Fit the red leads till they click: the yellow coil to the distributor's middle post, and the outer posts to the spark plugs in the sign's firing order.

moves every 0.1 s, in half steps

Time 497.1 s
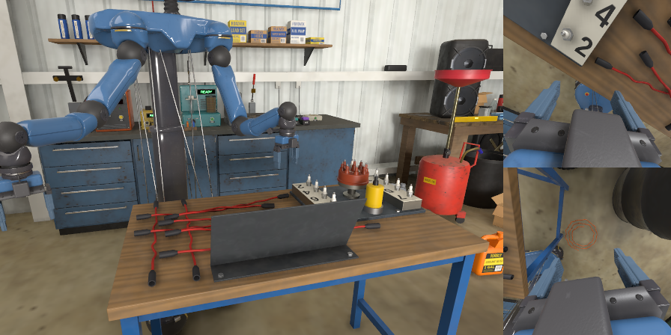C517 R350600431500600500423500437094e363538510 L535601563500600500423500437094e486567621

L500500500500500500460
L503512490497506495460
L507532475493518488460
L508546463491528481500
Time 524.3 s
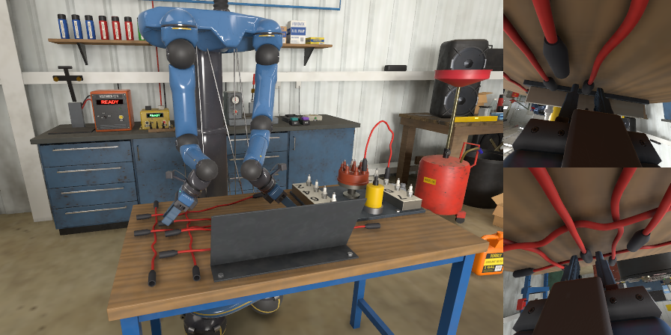C517 R423629490436576488518500402031e429578570 L538629518568570521471499596031e509561581

R500518500 L500518500
R500510500 L500510500
hold
hold
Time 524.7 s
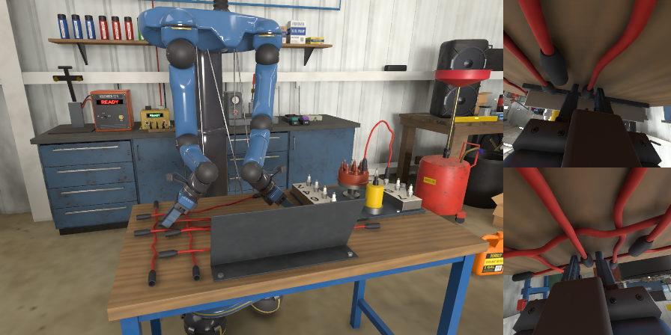C517 R423630489436576488518500402031e429578570 L538630518568571520471500596031e509560579

R500502500501500498469 L500502500499500502469
hold
hold
hold
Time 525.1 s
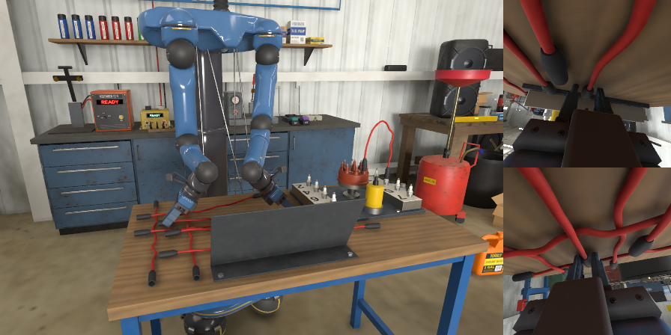C517 R423630490437576488518500402018e429578570 L538630518567571520471500596024e509560580

hold
hold
hold
hold
R502482501 L500482500
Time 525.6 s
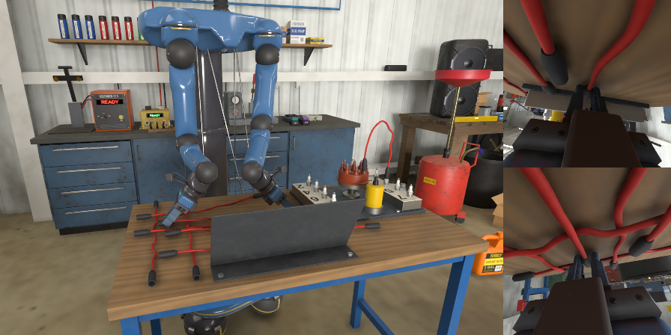C517 R423630490437577488518500402018e429578570 L538630518567571520471500596018e509560580

R506460500 L498460499498500499500
R516444502495500495500 L498446499492494500500
R527440507491500487500 L501442502485490502500
R544444512487498478500 L512442503474482505500
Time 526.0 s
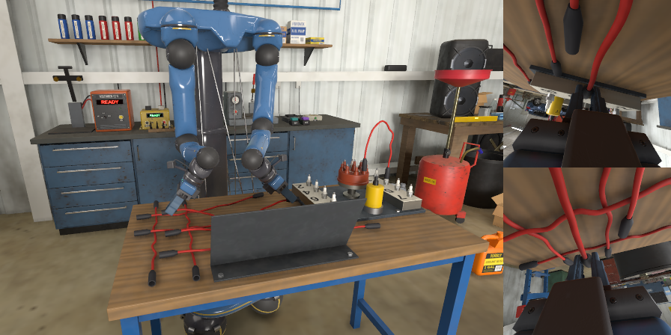C517 R428618490442580484519494402018e429578572 L538618518565574517466508594018e510564585

R563452513483498471500 L521448508465476507500
R581460516480500466500 L532454511461472508500
R594466521481502464500 L542458513458470509500
R601472523483504462500 L548460515458468511500
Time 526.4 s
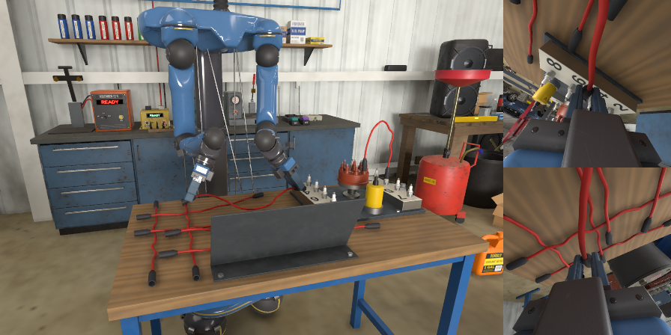C517 R446610494464589472514475404018e426578576 L546608520557582506446532578018e515569595

R607476527485504463500 L553460519460468510500
R610478530490504462500 L556458521460468510500
R614478531492506461500 L558458524460468510500
R618476530492508461500 L560458524462466510500
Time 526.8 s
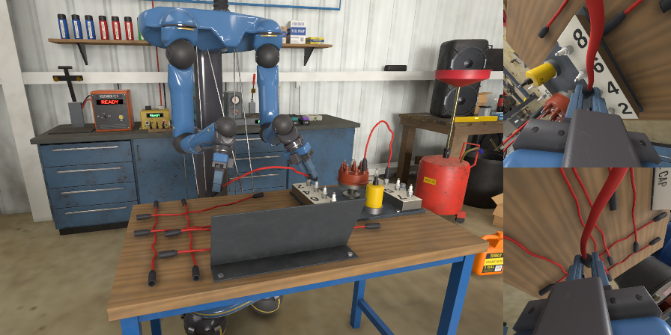C517 R471605501489593465501465406018e425578576 L558599525550586494426546549018e520573603

R620474532494508461500 L560458524461466512500
R620472532498508462500 L560456524461466512500
R620472532498508462500 L559454526462464510500
R620470532500510463500 L557454526464464511500
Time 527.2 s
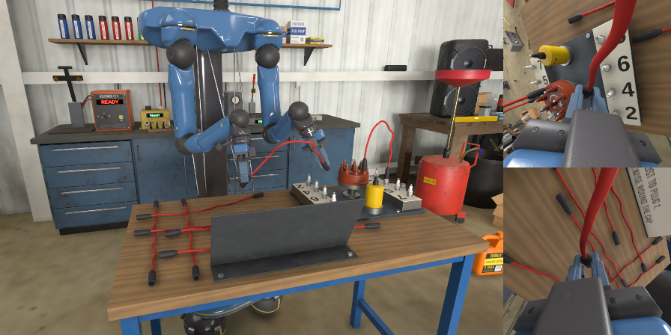C517 R496599509513592463485465408018e428578572 L571589531545587481413548513018e524575610

R621470535502510461500 L557454526464464511500
R619470534504510462500 L555458525464464511500
R619470534504512462500 L553462527461466512500
R619474534504512462500 L553464527461466512500
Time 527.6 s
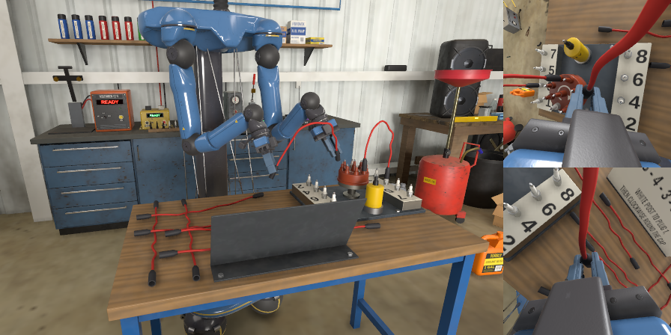C517 R522592517535586463468474409018e436578568 L583580536544584468410538477018e526575614

R617480534506510464500 L551468524461464512500
R616486529506510464500 L546476521463464513500
R613494526506510462500 L543484518463466513500
R608506521506510462500 L540492513464466511500
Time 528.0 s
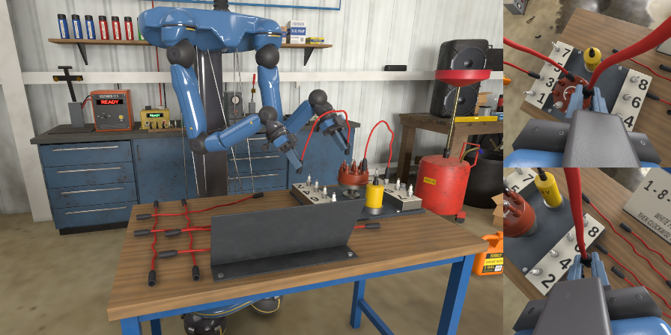C517 R547590523554576463456489411018e444576566 L594576541546578457418518445018e528576618

R602516513504510464500 L536502506464468511500
R589528501502508471500 L530518496471476509500
R572536493501504480500 L526530488479482507500
R552538485501502488500 L521536483489490503500
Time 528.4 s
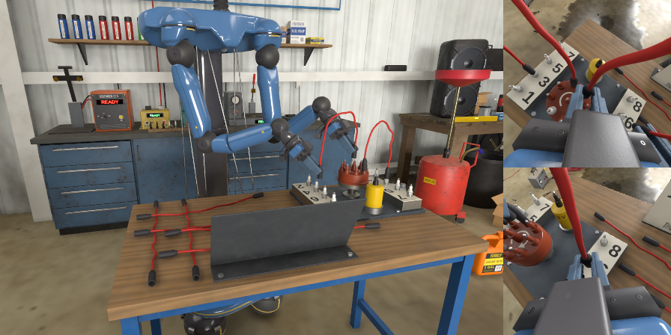C517 R565596524565566462450499413018e451575566 L600580540549572451429501430018e526577622

R533536484 L517534482496496501500
R516522488 L509520488
L503506497
R498500499
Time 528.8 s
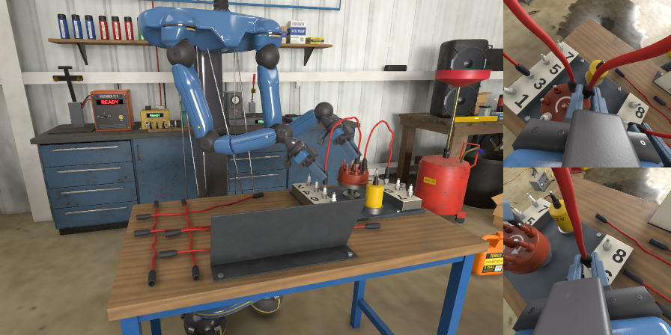C517 R569600522566565462450500413018e454574565 L602584537550571450429500429018e526577622

hold
hold
hold
R502500501 L500498500
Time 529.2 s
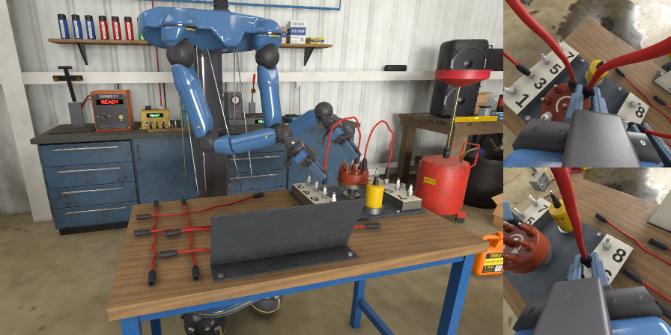C517 R568600522566565462450500413018e453574565 L602584538550571450429500429018e526577622

hold
hold
hold
R499500498501500498500 L499504502498500499500
R499502496501500496500 L501510502
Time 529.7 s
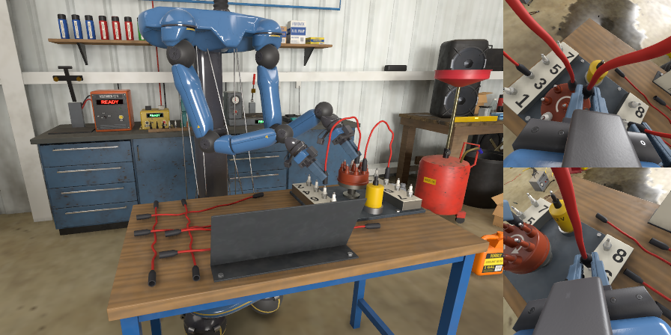C517 R569600522566565462450500413018e453574565 L602584538550571450429500429018e526577623

R499512498 L500516500
R498520499 L500522500
R500524500 L500526500
R500526500 L500526500
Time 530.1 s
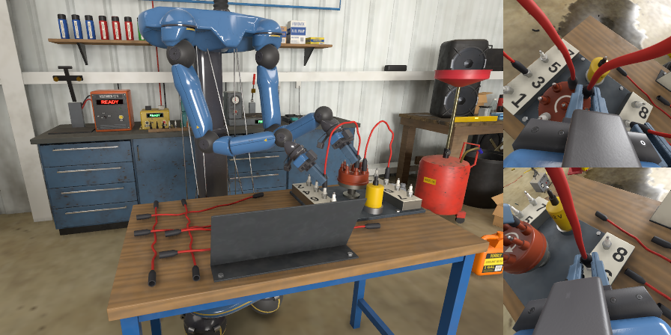C517 R568604521567564462450501413018e453574565 L602589538550571450429500429018e525577624

R500526500501500502500 L498526499501500502500
R500528500503500505500 L498528499503500505500
R501542498504500507500 L501540498507500506500
R499552496506500510500 L501552498508500508500
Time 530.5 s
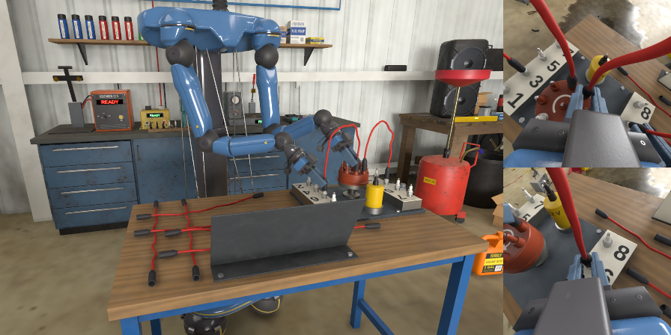C517 R569607522567564462450501413018e453574565 L602591538551570449429500429018e525577624

R500558494507500512500 L501556496509500511500
R500562494507500514500 L503556497511500513500
R500556494507500514500 L501554496
hold
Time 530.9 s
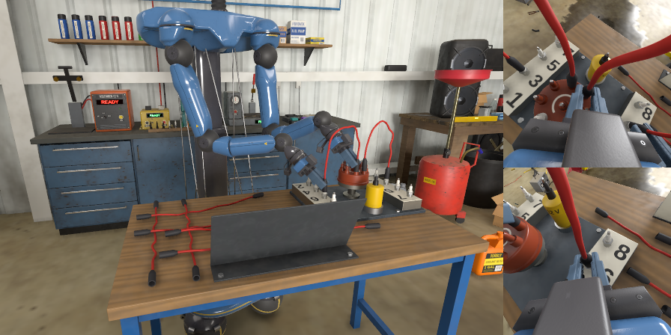C517 R569608522567564462450501413018e454574564 L602593538551570449430499429018e525577624

hold
R499534498504500509500 L501534498508502508500
R498512499501500504500 L500514500505502505500
R498500501499500502500 L499500502503502503500
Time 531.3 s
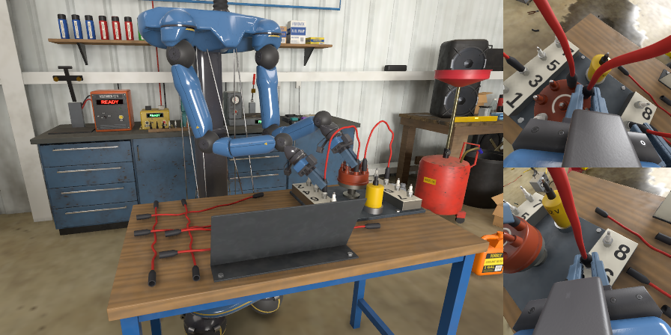C517 R569608522567564462450501413018e453575565 L602593538550570449429499429018e524577625

R498490501 L499492502
R498488501500500500500 L499490502500500500500
hold
hold
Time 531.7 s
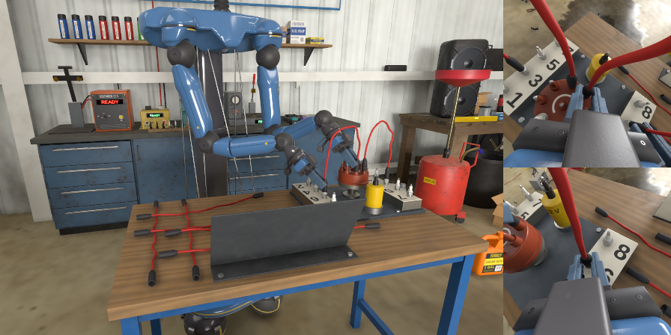C517 R569608521566565463450501413018e452575565 L602593538549571450429499430018e524578625

R498488501
R498488501499500498510 L499490502498500499510
R498492501499500498509 L499492502498500499509
R500496500 L499496502
hold
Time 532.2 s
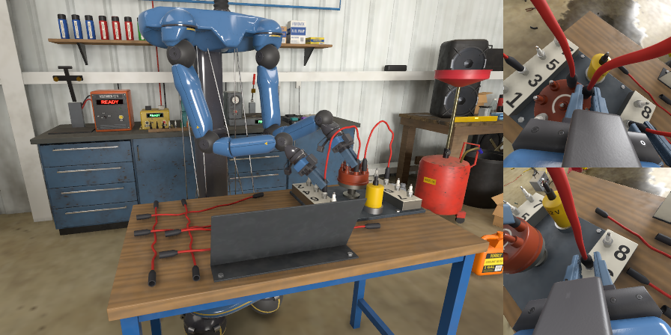C517 R569607521567564462450501413028e453574565 L602592537549571449429499430025e524577625

R498504501
L499504502
R499502502 L498504501
R490490506 L492494508
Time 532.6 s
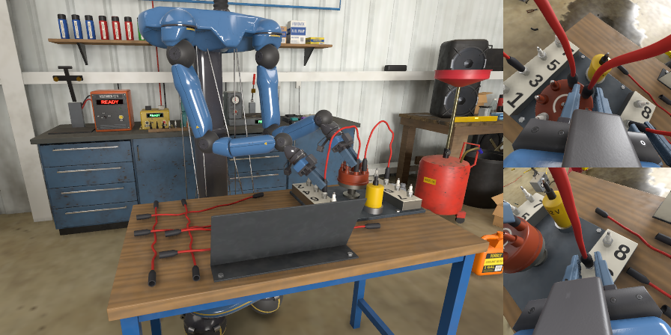C517 R569608522567564462450501413027e452575565 L602592538549571449429499430027e524577625

R478478513 L483478518
R463464521499500502500 L472462528502500499500
R452452524499500504500 L464450532502502499500
R443448520500498508500 L464446532507510498500
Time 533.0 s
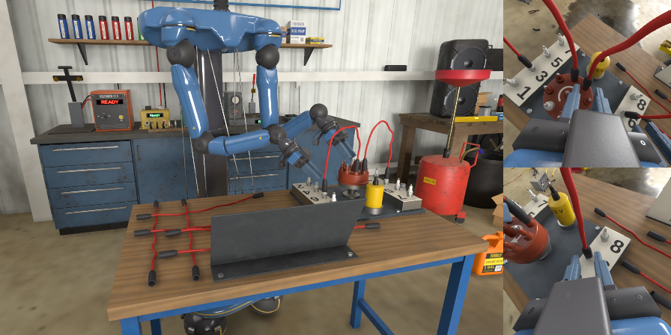C517 R561600525566565462450500413027e446576567 L597584543550571450429500430027e521578628

R434454513500494516500 L464454527514518493500
R425470500499492527500 L464472517523526492500
R421486487499490533500 L461492506530534489500
R416502475496490536500 L455506498534538489500
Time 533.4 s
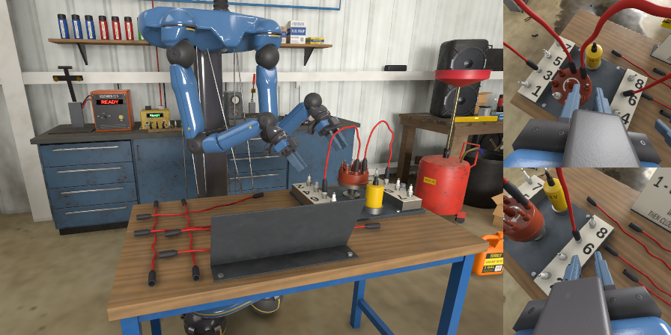C517 R545593526556575465456492411027e441577568 L588578547545576452417515446027e521578628

R409512467496490538513 L450516495534538489513
R405520460496488538500 L445524489534538489500
R404526455496488536500 L442528486534540489500
R405530453496488536500 L442530484534540489500
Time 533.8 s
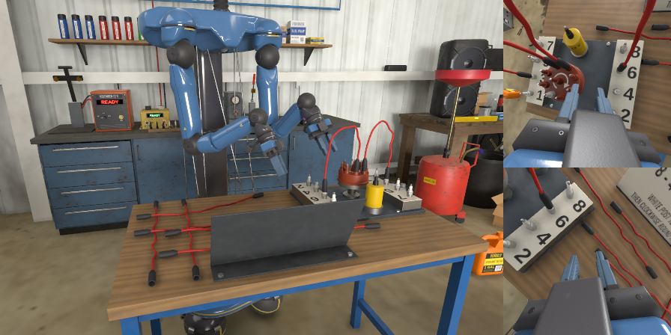C517 R525596518537587467468478408039e437577568 L577583545539583461408533479038e521578626

R403532451498488539500 L441534482534538489500
R404532449498488539500 L441536480532538488500
R404532449498488539500 L444538477534538489500
R402532449498488539500 L449538476534538489500
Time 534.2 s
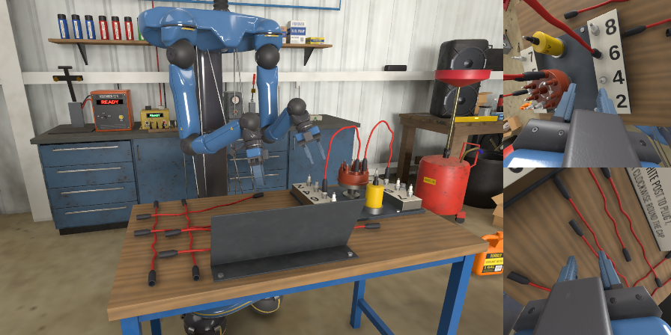C517 R505603507515593467485470406040e434578568 L564590541537589472411542516040e520577623

R404532449500490539500 L452536472534540489500
R404530449502490538500 L455536467534540489500
R403526451504490538500 L460536464534538489500
R403524451504490540500 L465536460534538489500
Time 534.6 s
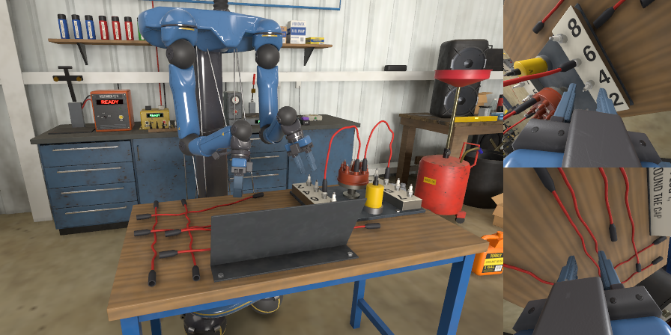C517 R484610496491595469501469405040e434578567 L554599534539591485425541552040e520576615

R405522452504490540500 L473534455534538489500
R405520452506492539500 L478534451532538488500
R403518451510492540500 L483534448532538488500
R403514453512492541500 L489532443534538489500
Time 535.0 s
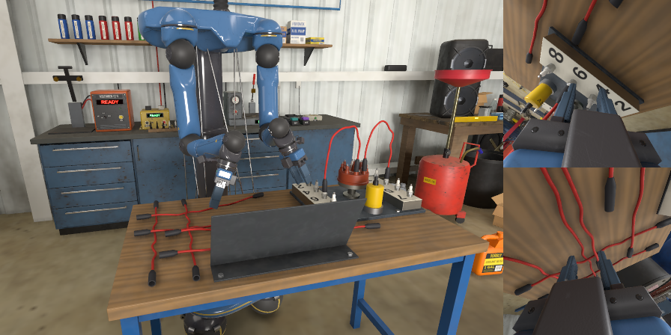C517 R463614486466590472516477404040e435577564 L549607523545589497448529580040e519573603

R405512453512494541500 L494532438534538489500
R405510453512496541500 L496532437532538488500
R408508456512496539500 L500532438530536487500
R421504462511496534500 L503526445525532490500
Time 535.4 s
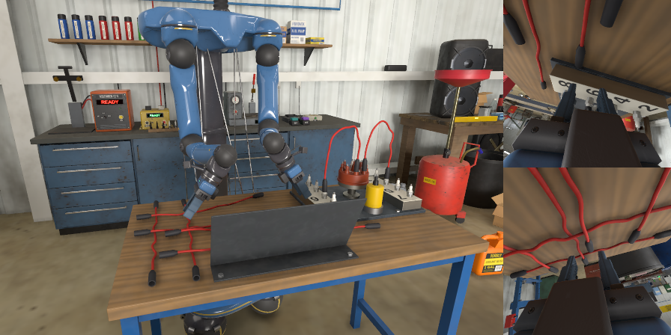C517 R443617476442579479525492403040e437576557 L548614509553584505475510596040e517565586

R438502469509496527500 L502520455521526493500
R463500482506498516500 L500512475512514495500
hold
hold
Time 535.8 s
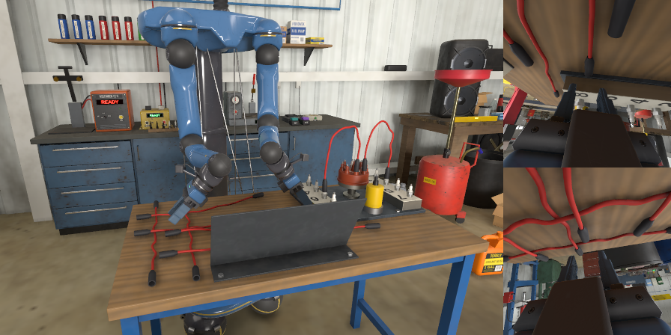C517 R434617471432571482527501404040e438576554 L549617503557582507487500599040e516559578

R501498502498500501500
hold
hold
R499514498500500500484 L501514498502502501495
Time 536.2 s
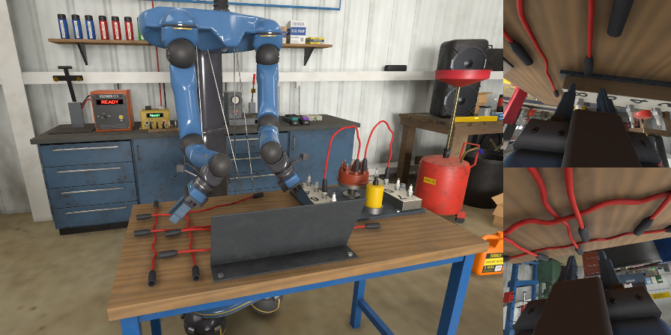C517 R434617472432571481527500404040e438576554 L549617503557582507487501599040e516559578

R499528498 L499530498
R501536498500502500500 L499538498499502502500
R501538498 L499542498499502502500
R500538500 L501540498
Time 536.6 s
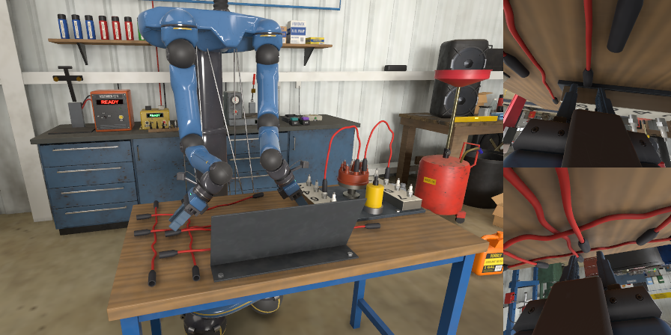C517 R434624471432571482526500403027e438575553 L549625503557582507488500599035e516558576

R500534500 L499532498
R500526500 L498524499
R500518500 L498518501
L500510500
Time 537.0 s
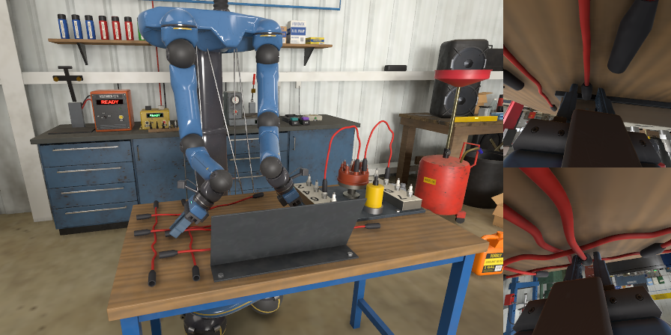C517 R434630471432571482526500403024e438575552 L548631502557582507488500599035e516556574

R500502500
hold
R500502500502500501476 L500502500500500500465
hold
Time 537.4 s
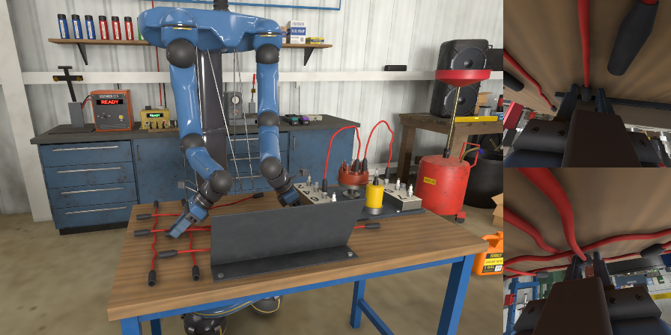C517 R434630471432571482526500403024e439575552 L548631502557582507488500599035e516556574

hold
hold
hold
hold
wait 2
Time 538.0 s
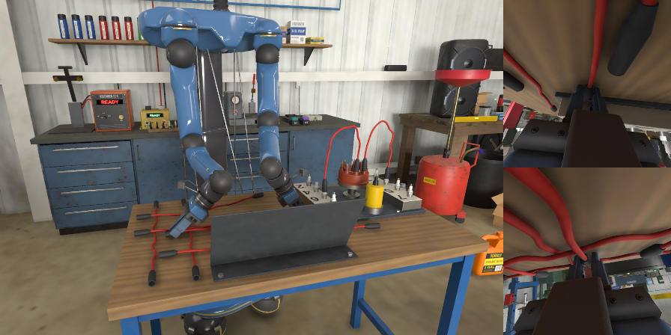C517 R434630471432571482526500403018e439575552 L548631502557582507488500599018e516556574

R501484502 L500482500
R503464503501500498500 L498464499
R508446500500498494500 L496448501495494503500
R515440498501496490500 L494442507490488506500
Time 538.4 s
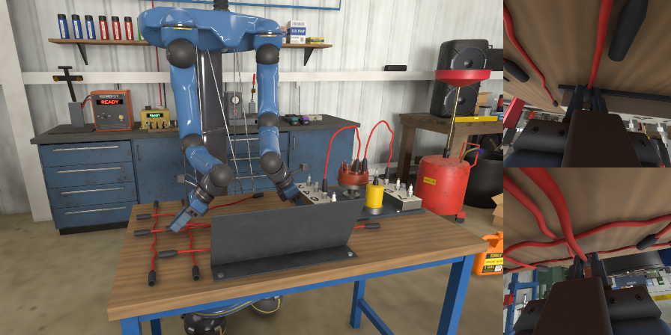C517 R435624471433572481526500404018e438576553 L548624502556583506487501599018e516558577

R527444491503490482500 L494446513483480508500
R542450484503486474500 L497454520476472512500
R556458478505484468500 L500462529473468515500
R567462473505484466500 L502466538471464515500
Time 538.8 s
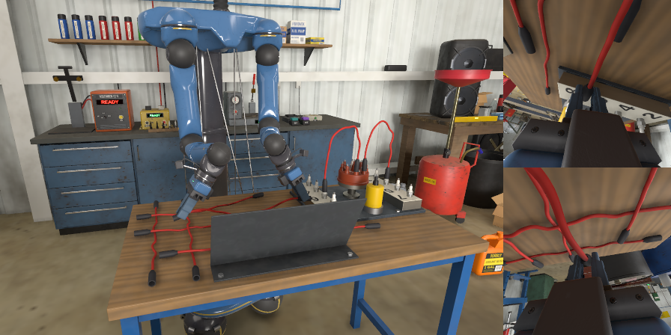C517 R444613468450583478535496407018e438575552 L547613506547588502468516593018e518564585

R574466470507484467500 L501470542471462515500
R578470471507484467500 L503472544471464515500
R582472473505484466500 L504474545469464516500
R584470473505484466500 L503472544469464516500
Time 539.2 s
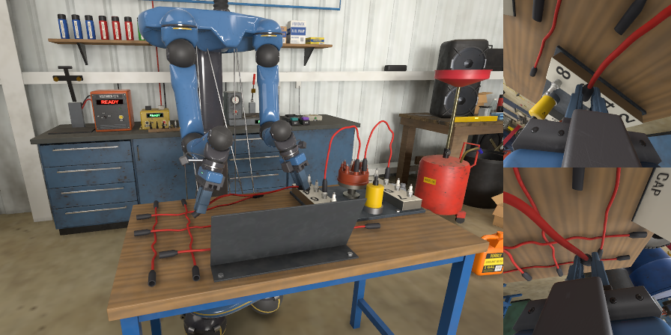C517 R461606462475594477545491411018e442573544 L547607516537592492441530575018e520571598

R585470475505482466500 L503470544471464515500
R585470477505482466500 L503470542471464515500
R584470479503484466500 L501470542471462517500
R584470481503486466500 L502468540471464517500
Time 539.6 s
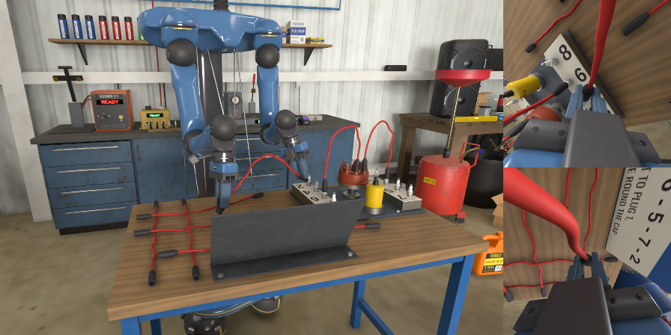C517 R480599456502598479553481417018e446569536 L548600525530593480419536547018e520575611

R581470483503486468500 L502468538471464515500
R579472484502486469500 L503470536472466513500
R568476487501488473500 L504474530476472512500
R553480489501490480500 L502478523480478511500
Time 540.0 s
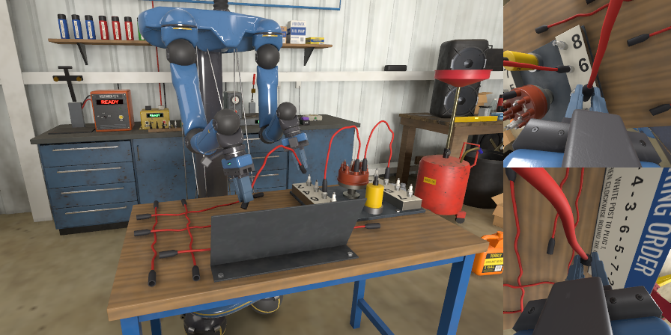C517 R497593453526595483555471422018e449566531 L548594533526591467407533518018e519577622

R530488496501494488500 L500488515490486506500
hold
R500500500 L500500500500500500500
hold
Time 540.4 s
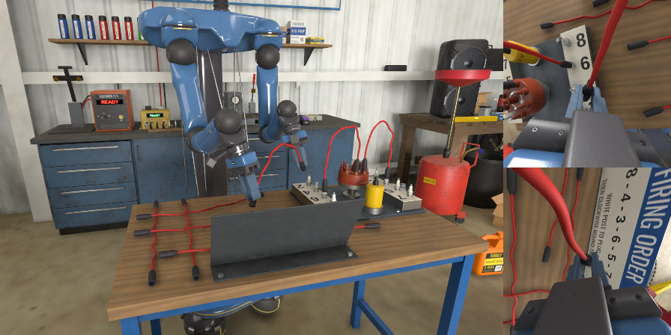C517 R501592452531594484556468423018e449565529 L549592535526590465406532511018e519577625

B500500501
B499502509
B498505524
B498509541
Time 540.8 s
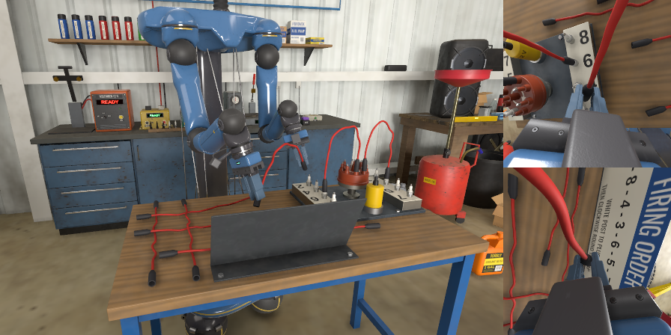C517 R506592454532594485558468425018e453565530 L551592538527590466405532508018e519577627

B498512554
L505500503 B497515563
R503498503 B496516566
B497515563
